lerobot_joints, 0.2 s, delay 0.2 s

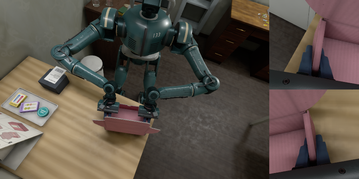R joints 82 38 -97 109 -138 71 -100, 543 -125 842, 62 1 -78, 2 -100 0, 9. L joints 81 32 -96 108 -139 77 -95, 535 95 842, 62 2 -79, 1 -100 -1, 9. Torso joints 318. Base. Camera 770 -29 1632, -51 3 -86, -13 98 12
{"right_j1.pos": 82.1, "right_j2.pos": 37.7, "right_j3.pos": -96.8, "right_j4.pos": 108.7, "right_j5.pos": -138.0, "right_j6.pos": 71.4, "right_j7.pos": -99.6, "right_grip.pos": 8, "left_j1.pos": 81.4, "left_j2.pos": 31.8, "left_j3.pos": -96.0, "left_j4.pos": 107.6, "left_j5.pos": -138.8, "left_j6.pos": 76.9, "left_j7.pos": -95.4, "left_grip.pos": 8, "t1.pos": 317.6, "forward.pos": 0.0, "left.pos": 0.0, "turn_left.pos": 0.0}

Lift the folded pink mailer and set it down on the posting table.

{"right_j1.pos": 82.9, "right_j2.pos": 37.7, "right_j3.pos": -96.8, "right_j4.pos": 108.9, "right_j5.pos": -137.3, "right_j6.pos": 71.8, "right_j7.pos": -99.9, "right_grip.pos": 6, "left_j1.pos": 81.9, "left_j2.pos": 31.8, "left_j3.pos": -95.9, "left_j4.pos": 107.8, "left_j5.pos": -138.2, "left_j6.pos": 77.3, "left_j7.pos": -95.6, "left_grip.pos": 6, "t1.pos": 302.6, "forward.pos": -0.2, "left.pos": 0.1, "turn_left.pos": 0.0}
